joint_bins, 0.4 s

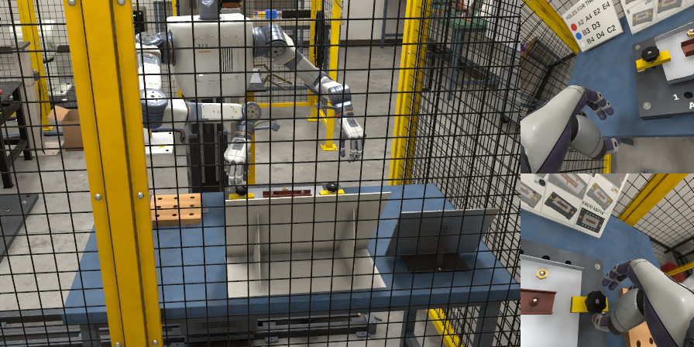R joints 72 10 -101 105 42 -108 133, 459 -4 119, 0 0 -100, 79 -61 0, 48, tips 15 15 125, 24 78 125, 6 79 126, -10 40 66, -21 39 59. L joints -34 44 25 129 38 -65 27, 373 412 121, 1 -7 -100, -98 -21 0, 35, tips 15 -22 124, 24 -72 125, 6 -72 125, -10 -40 66, -22 -39 59. Torso joints 799. Base. Camera 2068 -431 910, -87 27 -42, 29 96 0

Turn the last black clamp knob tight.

142 170 115 158 117 158 101 127 128 128 128 128 128 128 128 128 128 128 128 128 128 128 128 128 128 128 128 128 128 128 92 128 128 128 128 128 128 128 128 128 128 128 128 128 128 128 128 128 128 128
